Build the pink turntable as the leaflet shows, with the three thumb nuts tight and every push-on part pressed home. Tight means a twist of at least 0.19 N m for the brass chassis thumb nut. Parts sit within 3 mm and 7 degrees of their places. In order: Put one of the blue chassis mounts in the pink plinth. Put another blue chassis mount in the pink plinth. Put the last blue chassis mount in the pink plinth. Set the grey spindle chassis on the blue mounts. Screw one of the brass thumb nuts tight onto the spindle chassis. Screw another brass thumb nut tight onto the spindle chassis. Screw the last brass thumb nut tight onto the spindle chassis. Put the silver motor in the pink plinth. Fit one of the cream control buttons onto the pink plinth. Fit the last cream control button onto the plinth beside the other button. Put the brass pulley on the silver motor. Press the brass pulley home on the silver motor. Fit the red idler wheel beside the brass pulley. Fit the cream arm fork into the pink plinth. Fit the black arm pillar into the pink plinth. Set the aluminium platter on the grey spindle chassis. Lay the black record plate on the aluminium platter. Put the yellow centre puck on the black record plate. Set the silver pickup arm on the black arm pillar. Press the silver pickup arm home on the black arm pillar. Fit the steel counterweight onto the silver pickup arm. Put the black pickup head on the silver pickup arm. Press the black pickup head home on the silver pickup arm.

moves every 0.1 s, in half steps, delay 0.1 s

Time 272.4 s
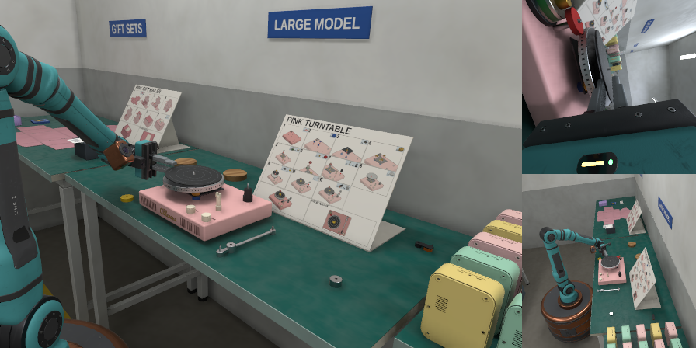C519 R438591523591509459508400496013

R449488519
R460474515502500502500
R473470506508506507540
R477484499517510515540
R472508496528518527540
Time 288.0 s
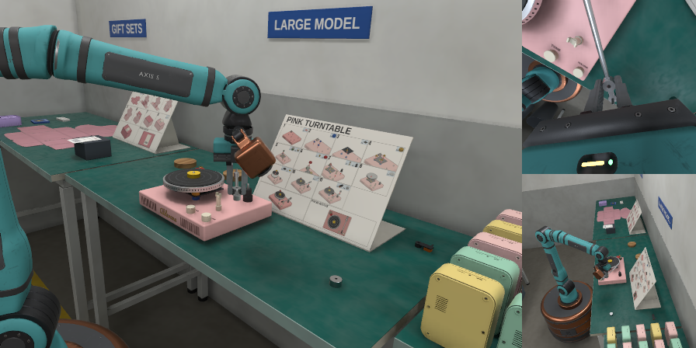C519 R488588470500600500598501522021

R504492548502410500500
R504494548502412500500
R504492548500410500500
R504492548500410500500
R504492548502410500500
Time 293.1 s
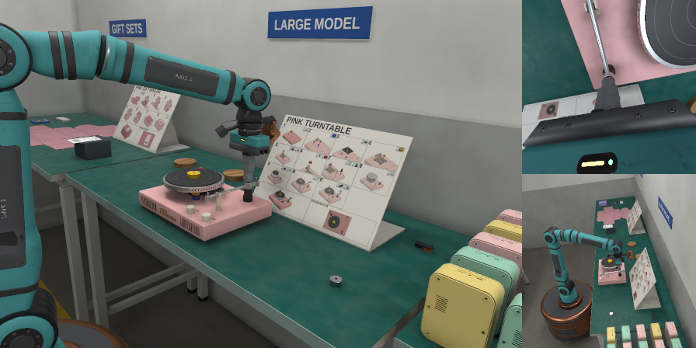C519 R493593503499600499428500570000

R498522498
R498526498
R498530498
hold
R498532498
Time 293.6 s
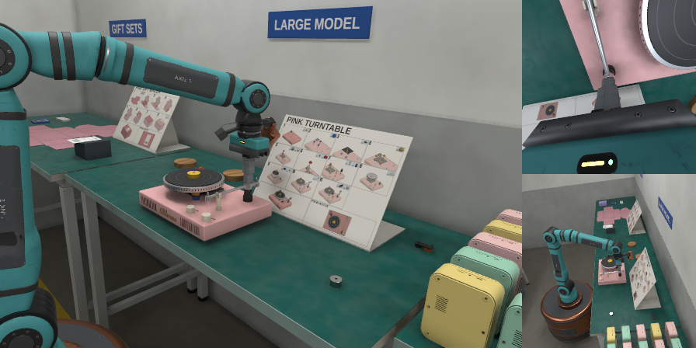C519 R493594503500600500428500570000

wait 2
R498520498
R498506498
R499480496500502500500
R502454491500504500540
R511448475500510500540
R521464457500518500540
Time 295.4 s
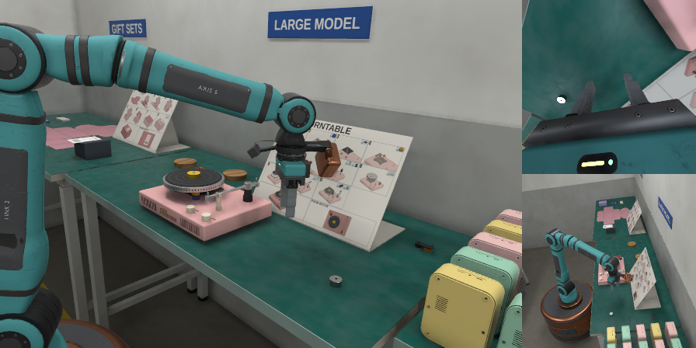C519 R522599457499600500493500600052

R578534377500556498500
R574534380498554498500
R568532389498550498500
R559528403498542498500
R542526429498532498500
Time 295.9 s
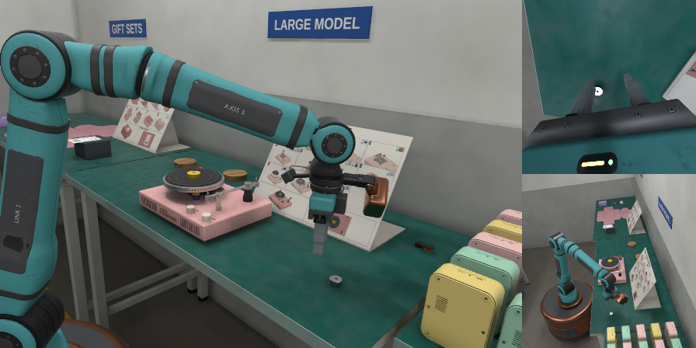C519 R538607431499600501535499594052

R527522455498520498500
R512516479
R505508493
hold
R500498500500500500500
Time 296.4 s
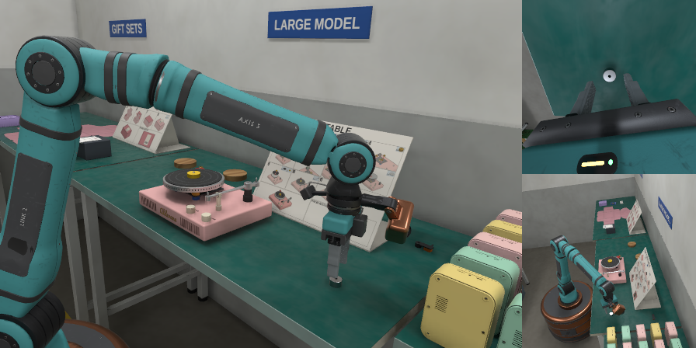C519 R543611423500600500546500589052

R498498500
hold
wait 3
R498498502
hold
hold
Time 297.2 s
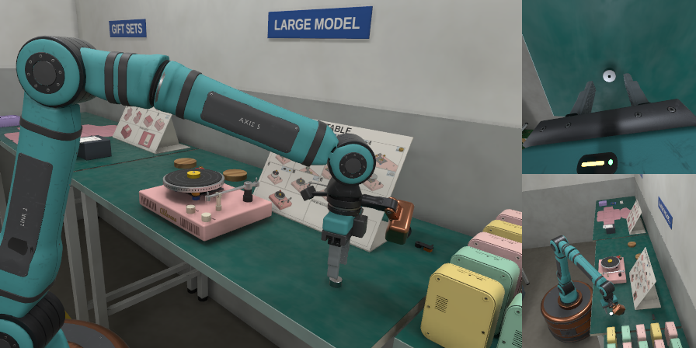C519 R543611423500600500546500589052

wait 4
R498500500500494500500
R498506500500488500500
R498520500500478500500
R498532500500474500500
R498536500500478500500
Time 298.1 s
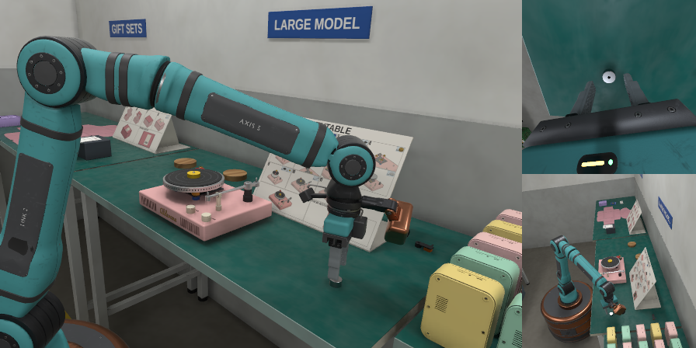C519 R543614423500600500537500593052

R498532500
R498520500500496498500
hold
hold
hold
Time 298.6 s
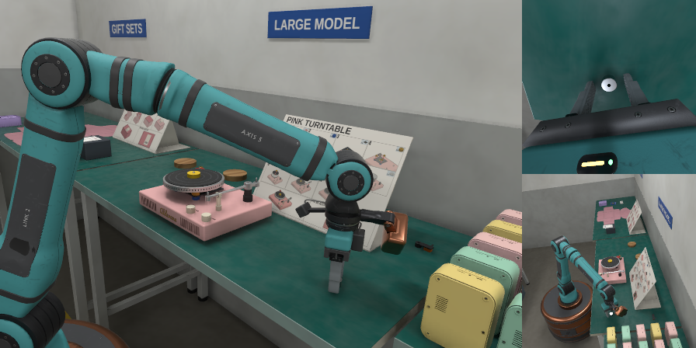C519 R543619423500600500530500595052

R498498500500500500460
R498498500500500500460
R498498500500500500460
hold
hold
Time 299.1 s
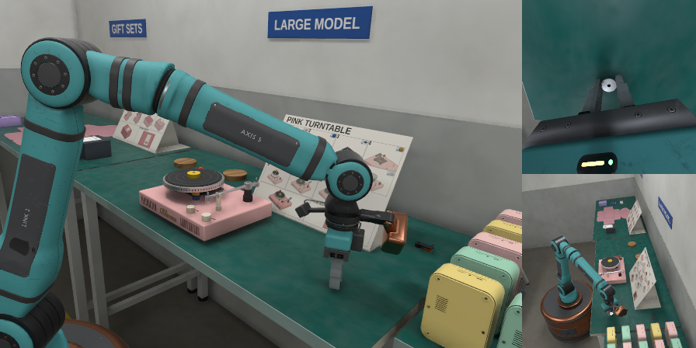C519 R543619423500600500530500595025

hold
R498484500
R497470505500498500500
R488450521500492500500
R475442544500482500500
R457442577500468500500
R443446606500456500500
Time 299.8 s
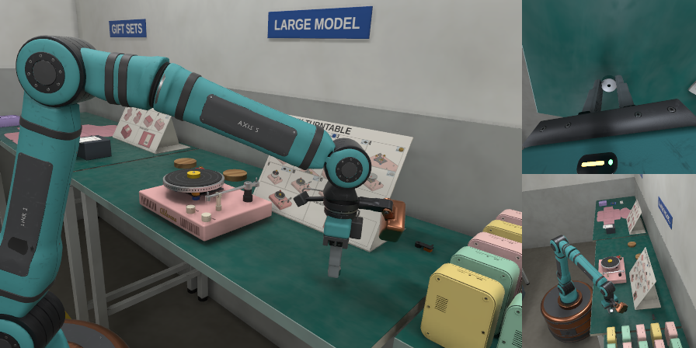C519 R540611428500600500523500597025

R433450625500450500500
R428452632500446500500
R427450635502446502500
R427450635502444502500
R427450635502444502500
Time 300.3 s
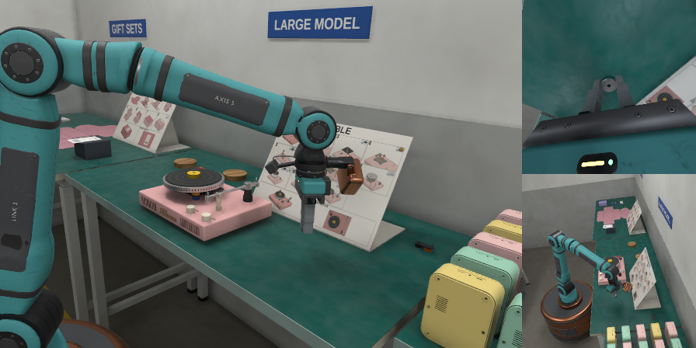C519 R526600456500600499484501599025

R427452635502444502500
R427450635502444502500
R429450634502444502500
R428452632502446500500
R430454628502448500500
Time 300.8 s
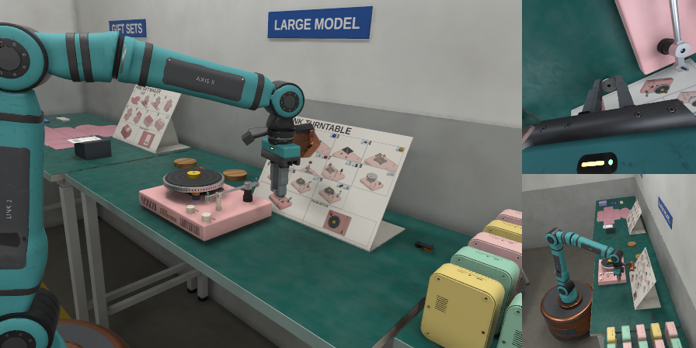C519 R510590487500600499443501582025

R438460612502454500500
R450472591500462502500
R468498560500476502500
R481520535500486502500
R493528514
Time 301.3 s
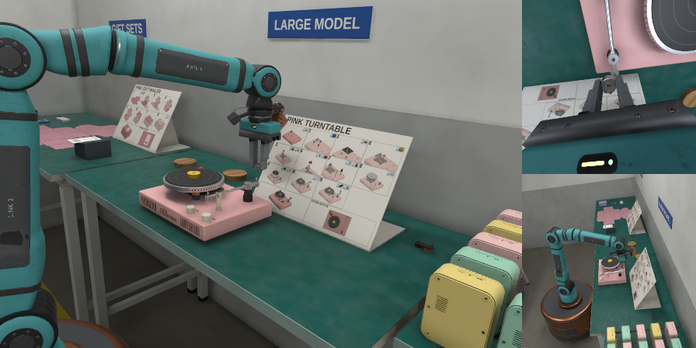C519 R499585508500600499421501562025

R497524503
R498512498
R498504498
hold
hold
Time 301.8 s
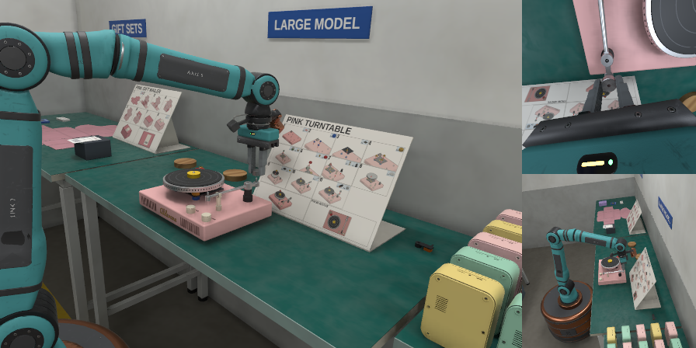C519 R499589510500600499420500560025

hold
hold
R499498496
R499498494
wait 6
R498502498
R498508498502500500500
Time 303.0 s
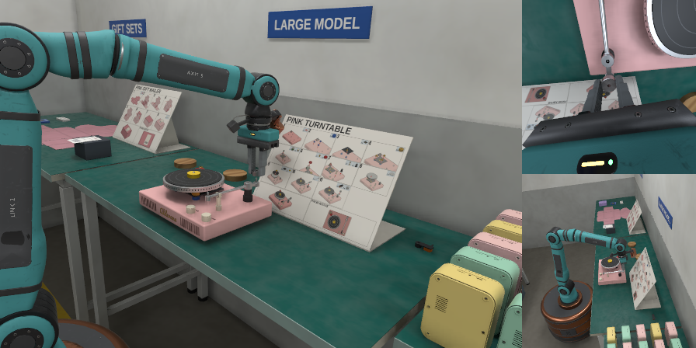C519 R499589509500600500420500560025

R498516498
R498520498
R498520498
R498516498
hold
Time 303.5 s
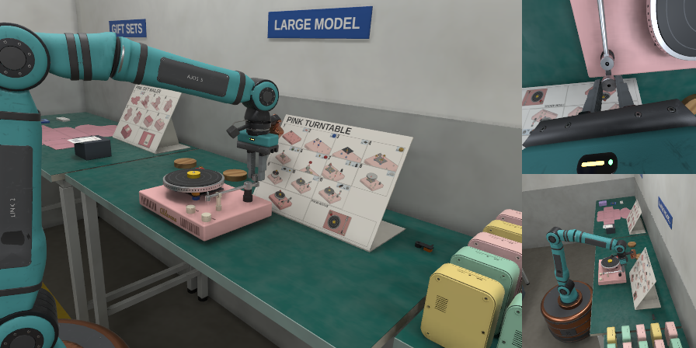C519 R499594509500600500420500560025

hold
hold
R500498498500500500513
hold
hold
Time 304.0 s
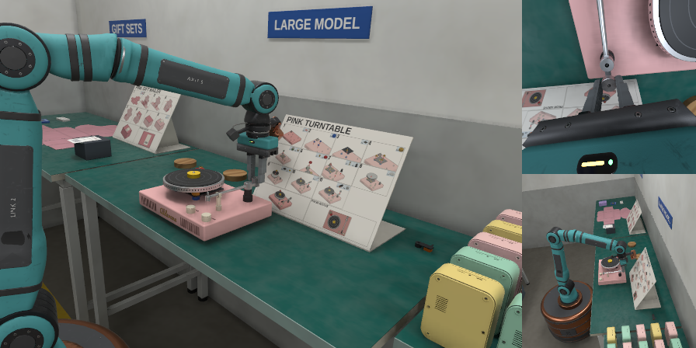C519 R499594509500600500420500560038

hold
R498494498
R498484498
R501468496500500500522
R515448484502502498500
R534434468505506497500
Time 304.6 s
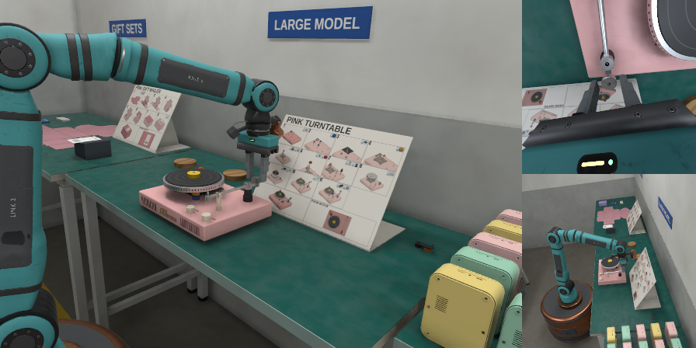C519 R499591509500600500420500560057

R563432443507510494500
R591438421510514492500
R610454404510518490500
R617468397510520490500
R621482396510520490500
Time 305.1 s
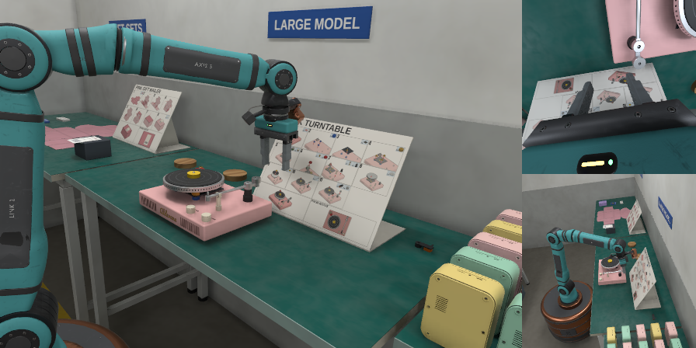C519 R517578494505600507427499568060

R623492398510518488500
R625502397510518488500
R625510399509518486500
R626516403509518486500
R624518410508518488500
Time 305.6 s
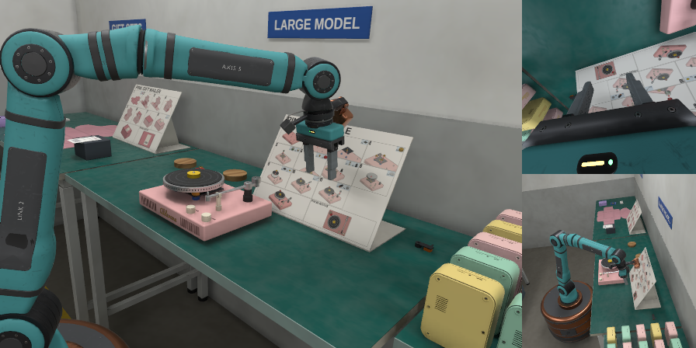C519 R545578471515598513437499578060

R614520420506514489500
R602522433506512490500
R596524442504510491500
R593528447504510491500
R595534457502508491500
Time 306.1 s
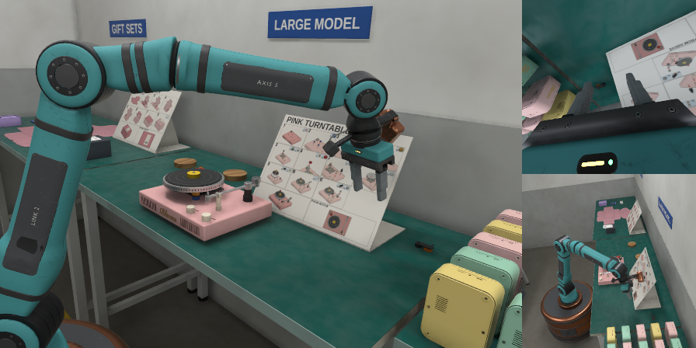C519 R569583454524596516446499584060

R594538463503506493500
R595544477503504493500
R592550490
R584552510502498498500
R571552526500494498500
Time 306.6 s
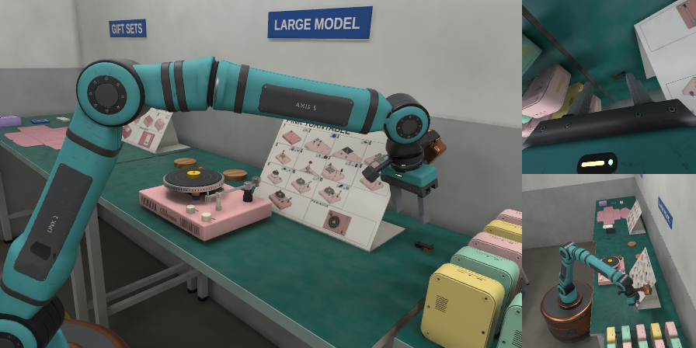C519 R590593447528594517449500586060

R557550537500490500500
R544548544498488500500
R535544550498486500500
R528544553498484500500
R522538553500484500500
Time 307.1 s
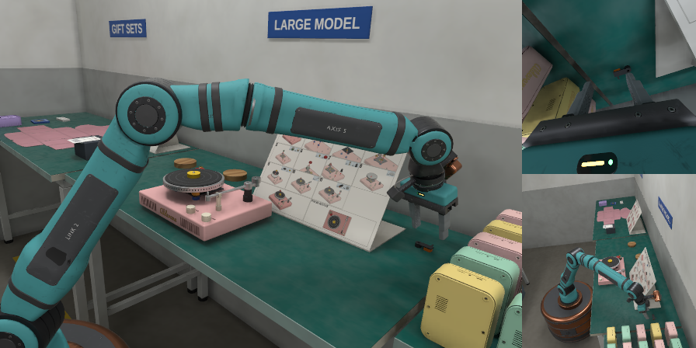C519 R603605456526595518442500581060

R516532546500484500500
R509520531
R503508516500494500500
hold
hold
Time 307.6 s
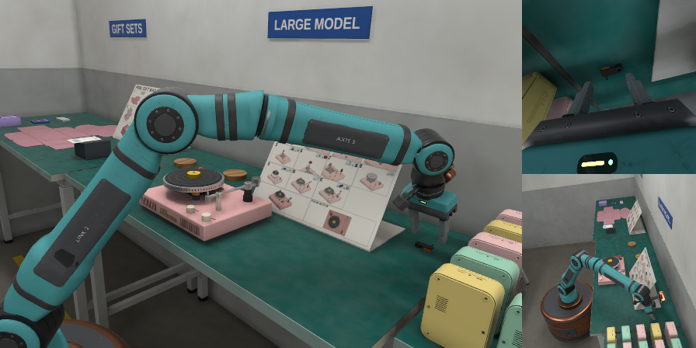C519 R606611464524595520435500576060

hold
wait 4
R495508503
R491520506
R491536506
R493540504
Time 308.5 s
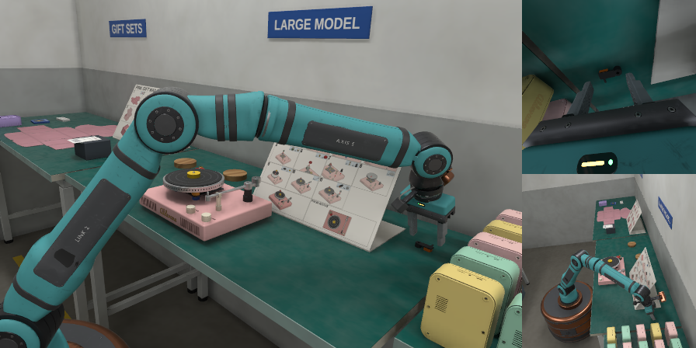C519 R605614465524595521434500576060

R494532501
hold
R498502500
hold
R498498500500498500460
R498498498500498500460
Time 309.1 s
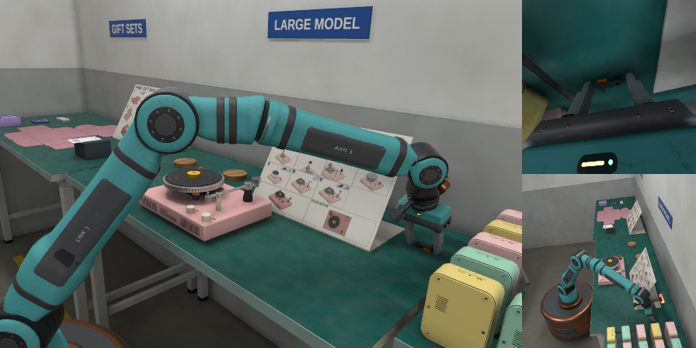C519 R605619465524595521434500576060

R498498498500500500460
R500496498500500500490
R498496500500500500490
R498496500500500500490
hold
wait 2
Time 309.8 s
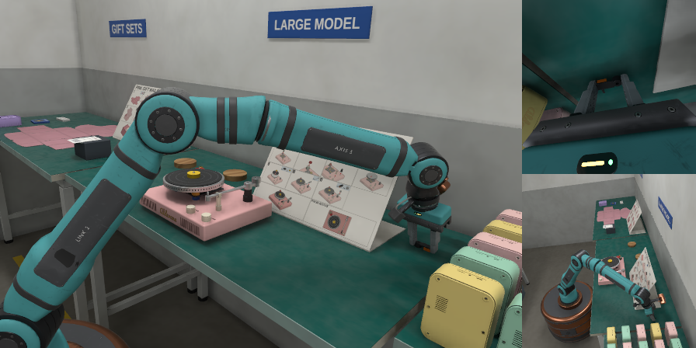C519 R605619465524595521434500575043

R500498498
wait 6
R496496501
hold
hold
hold
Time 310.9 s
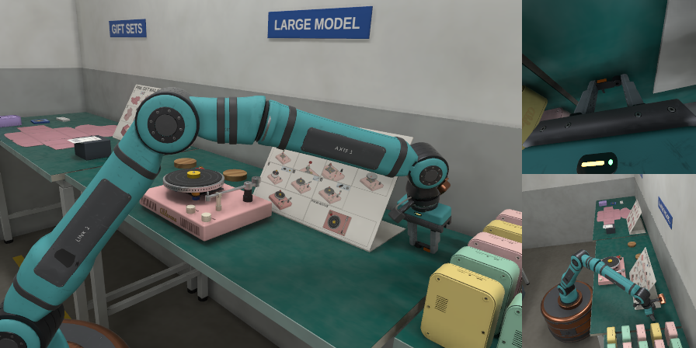C519 R604619465524595521434500575043

R502486498
R502470491500502500500
R497446476502510500500
R487430460502518498500
R472420449502526498500
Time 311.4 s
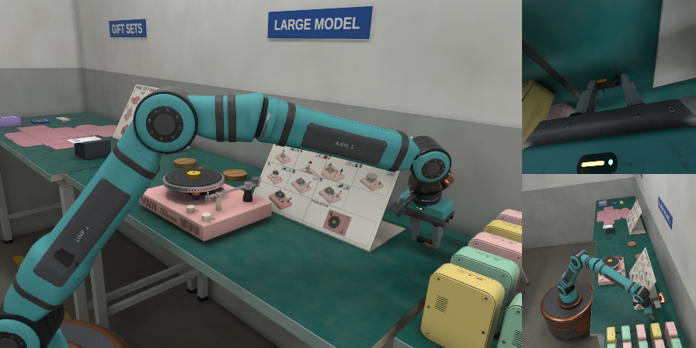C519 R604612462525595520438500579043

R461418445502532498500
R452424447502536498500
R440428450502538498500
R419430458500540498500
R399430467500542498500
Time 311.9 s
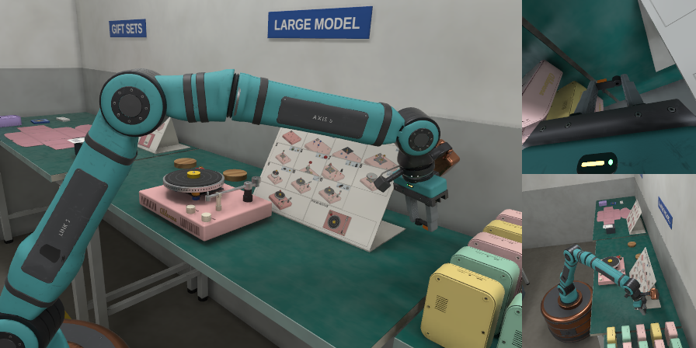C519 R593595451531594514462499592043

R377432480500544498500
R363436491500546498500
R354444505500544498500
R352450514498544500500
R351458520498542502500
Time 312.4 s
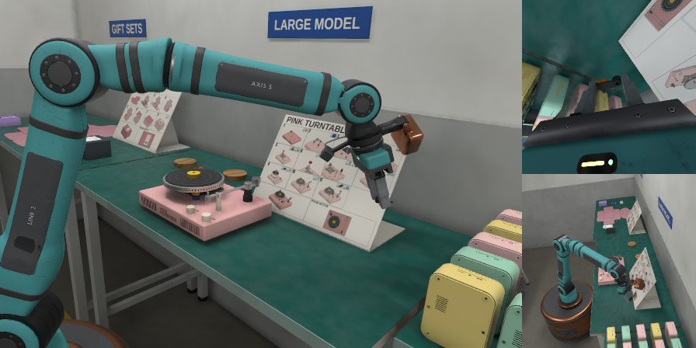C519 R563582450536593502496500600043

R350464526500540502500
R347468531500538502500
R346470534500538502500
R346474535500536502500
R348480537501536504500
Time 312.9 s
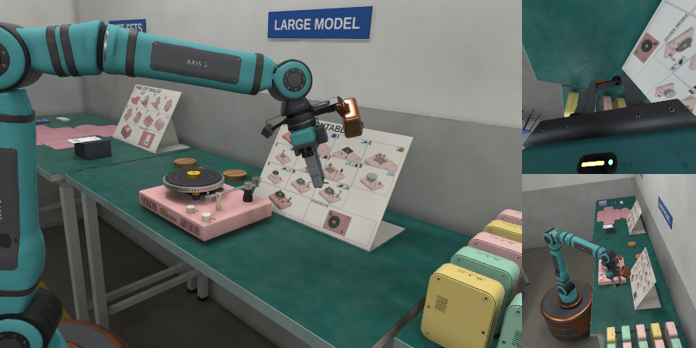C519 R529575457534594491527500596043

R347484541501536504500
R348488543501536504500
R346494544501534504500
R346500544501534504500
R348512545501534504500
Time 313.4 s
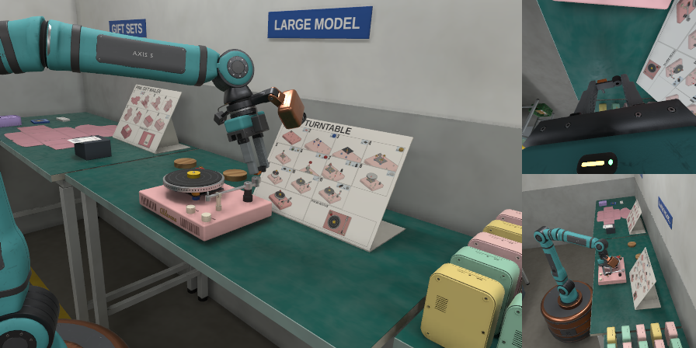C519 R495573467529594483552500585043

R352522544501534504500
R370538541503530503500
R391550534503524503500
R429556524503514503500
R462552512500508502500
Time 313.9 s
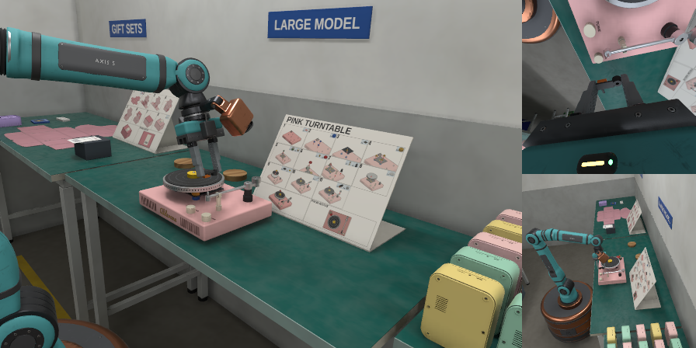C519 R468582476524595478569500572043

R487542505
R497528503
R498516500
hold
hold
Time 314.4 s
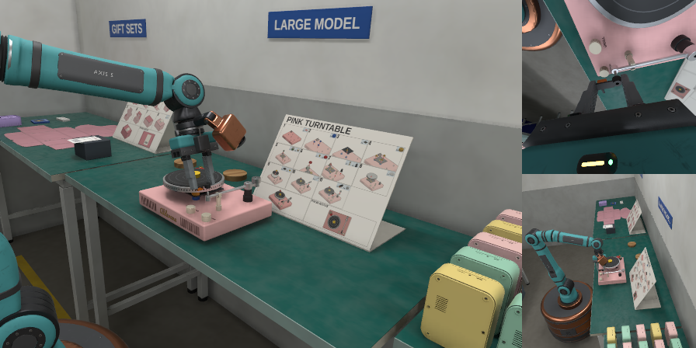C519 R466589476523595478570500571043

hold
hold
R498498500
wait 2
R498504500
R498510500500498502500
R498518498
R498520498
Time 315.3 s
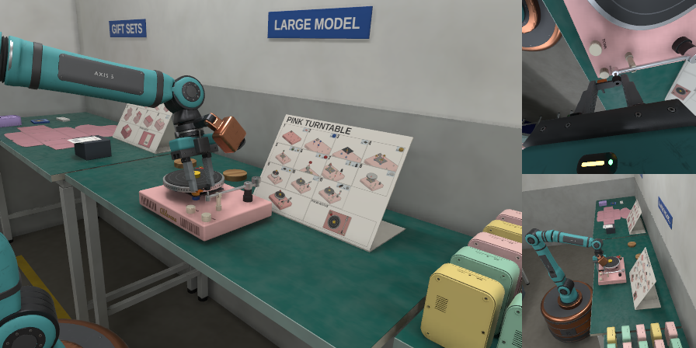C519 R466590476522595478569500572043

R498520498
R500522498
hold
hold
R500520500
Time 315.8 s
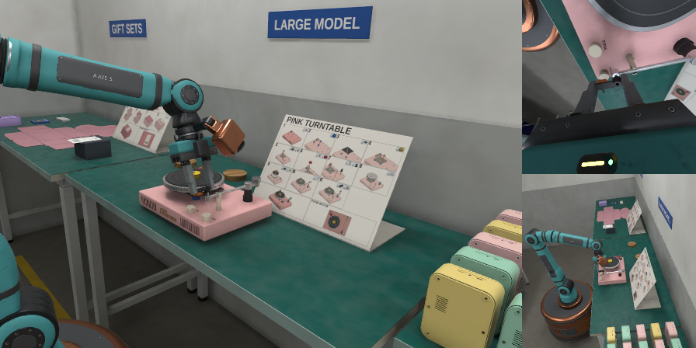C519 R466591476524595478569499572043

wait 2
R500512500
R500504498
R500496498
R500488498
R500486498
